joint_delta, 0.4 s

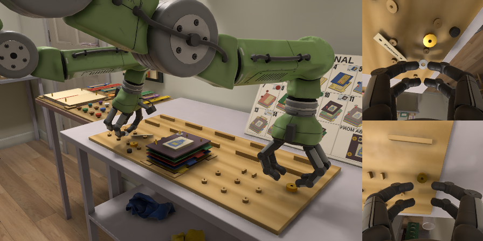R joints 12 -16 67 35 143 110 -145, 458 -283 844, -9 -1 -100, 13 -99 0, 32, tips 18 -24 131, 18 24 131, -18 24 130, -18 -23 131. L joints -10 -31 56 65 23 -124 68, 376 231 846, -10 35 -93, -96 -29 -1, 14, tips 18 16 131, 18 -14 130, -18 -10 129, -18 11 129. Torso joints 809. Base. Camera -100 -529 1183, 66 68 -33, 71 -70 -2

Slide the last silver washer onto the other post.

R500500501499500500500501t500500500i500500500m500500500r500500500 L429429580543632486585486t500499499i500504498m500500500r500500500 B500500500
